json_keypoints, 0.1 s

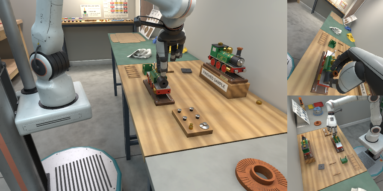R 472 -229 987, 2 -1 -100, 48 88 0, 28, tips 21 42 176, 34 91 178, 9 91 177, -14 57 94, -30 55 85. Base. Camera 89 -829 1260, 39 79 -48, 90 -44 1
{"arm": {"points": [469.7, -228.0, 1107.4, 460.4, -250.1, 987.4, 483.1, -208.3, 987.4], "thumb": [21.1, 42.3, 176.4], "index": [34.1, 91.1, 178.1], "middle": [9.3, 91.2, 177.4], "ring": [-13.8, 56.9, 93.7], "little": [-29.9, 55.3, 84.7]}, "base": [0.0, 0.0, 0.000]}

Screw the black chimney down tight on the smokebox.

{"arm": {"points": [472.6, -230.3, 1105.6, 467.7, -254.3, 985.7, 477.3, -207.0, 985.5], "thumb": [21.2, 42.1, 176.4], "middle": [9.3, 91.2, 177.5], "ring": [-13.7, 56.4, 93.1], "little": [-29.5, 55.3, 84.7]}, "base": [0.1, 0.1, 0.000]}
